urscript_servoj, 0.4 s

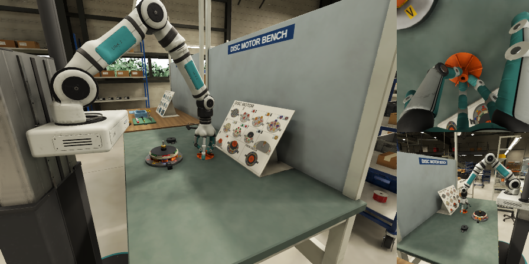R joints -24 42 107 0 31 23, 525 209 30, 0 0 -100, 100 1 0, 15, tips 0 -15 145, 111 -36 131, 9 13 145, -9 13 146, -110 -36 132. Torso joints 762. Base. Camera 334 -635 389, 17 94 -28, 98 -18 -1
servoj([-0.4202, 0.7262, 1.8661, 0.0002, 0.5492, 0.4079])
rq_move(230)
set_thumb([0.000, -0.015, 0.145])
set_index([0.111, -0.036, 0.131])
set_middle([0.009, 0.013, 0.145])
set_ring([-0.009, 0.013, 0.146])
set_little([-0.110, -0.036, 0.132])
set_torso([0.762])
set_base([0.000, 0.000, 0.0000])

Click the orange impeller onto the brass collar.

servoj([-0.4211, 0.7193, 1.8685, 0.0003, 0.5533, 0.4089])
rq_move(254)
set_thumb([0.000, 0.013, 0.124])
set_index([0.101, -0.033, 0.138])
set_middle([-0.007, -0.009, 0.127])
set_ring([0.006, -0.009, 0.127])
set_little([-0.100, -0.033, 0.139])
